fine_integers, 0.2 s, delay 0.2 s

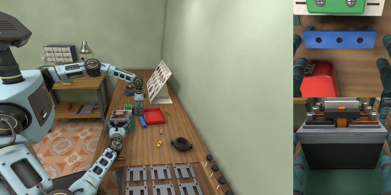R 447 10 46, 26 96 -14, 97 -26 0, 112, tips 19 -64 132, 19 65 131, -19 64 132, -19 -64 132. L 616 165 29, -1 0 -100, 26 97 0, 105, tips 19 61 131, 19 -60 131, -19 -59 132, -19 60 131. Base. Camera 375 -644 582, 31 82 -48, 94 -34 3
44748,966,4619,-15158,-11624,-13222,11170,1866,-6389,13160,1857,6509,13128,-1857,6403,13157,-1857,-6351,13234,61591,16493,2925,-4093,-31006,-28,10462,1902,6050,13143,1857,-6031,13089,-1857,-5919,13151,-1857,6003,13144,0,0,0

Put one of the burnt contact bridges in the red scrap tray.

43049,-3808,6374,-14719,-12022,-13468,11170,1866,-6583,13161,1857,6600,13132,-1857,6598,13159,-1857,-6547,13135,60624,15546,10154,-5221,-30834,-47,10468,1904,6026,13149,1857,-6008,13070,-1857,-5960,13140,-1857,5937,13132,5,9,-1
